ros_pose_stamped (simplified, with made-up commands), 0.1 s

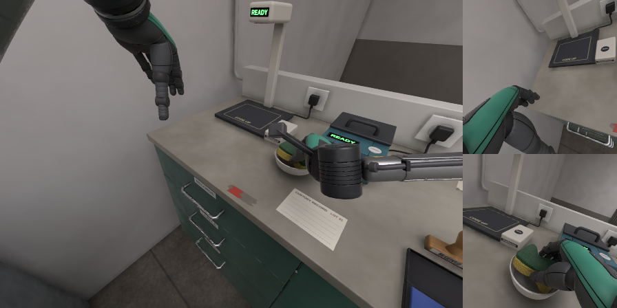R 543 -196 49, 47 10 -88, 73 -61 32, 40, tips 21 44 126, 21 99 125, 4 98 125, -13 97 122, -27 96 107. L 524 92 224, 0 0 -100, -100 0 0, 96, tips 15 12 123, 21 -106 124, 4 -106 125, -13 -107 122, -28 -104 102. Camera 207 -5 343, 78 -4 -62, -5 -100 1
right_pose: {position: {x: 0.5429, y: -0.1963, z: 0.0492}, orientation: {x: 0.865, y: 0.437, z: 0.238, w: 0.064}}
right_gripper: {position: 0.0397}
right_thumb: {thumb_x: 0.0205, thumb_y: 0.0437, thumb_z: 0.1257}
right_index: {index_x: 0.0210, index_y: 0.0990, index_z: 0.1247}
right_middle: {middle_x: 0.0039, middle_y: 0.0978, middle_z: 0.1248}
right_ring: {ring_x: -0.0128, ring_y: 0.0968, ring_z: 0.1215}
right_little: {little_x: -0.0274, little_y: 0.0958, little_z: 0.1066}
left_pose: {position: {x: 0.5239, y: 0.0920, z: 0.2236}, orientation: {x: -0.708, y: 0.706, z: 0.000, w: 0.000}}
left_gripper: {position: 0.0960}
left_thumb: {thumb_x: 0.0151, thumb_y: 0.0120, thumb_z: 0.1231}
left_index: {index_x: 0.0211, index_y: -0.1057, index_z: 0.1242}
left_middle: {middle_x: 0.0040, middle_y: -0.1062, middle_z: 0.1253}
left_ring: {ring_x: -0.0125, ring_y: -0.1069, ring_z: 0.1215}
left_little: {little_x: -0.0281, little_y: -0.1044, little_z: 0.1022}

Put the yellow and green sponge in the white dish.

right_pose: {position: {x: 0.5435, y: -0.1960, z: 0.0487}, orientation: {x: 0.865, y: 0.438, z: 0.237, w: 0.064}}
right_gripper: {position: 0.0249}
right_thumb: {thumb_x: 0.0198, thumb_y: 0.0515, thumb_z: 0.1233}
right_index: {index_x: 0.0214, index_y: 0.0952, index_z: 0.1253}
right_middle: {middle_x: 0.0040, middle_y: 0.0950, middle_z: 0.1250}
right_ring: {ring_x: -0.0127, ring_y: 0.0961, ring_z: 0.1218}
right_little: {little_x: -0.0272, little_y: 0.0958, little_z: 0.1070}
left_pose: {position: {x: 0.5244, y: 0.0921, z: 0.2231}, orientation: {x: -0.708, y: 0.706, z: 0.000, w: 0.000}}
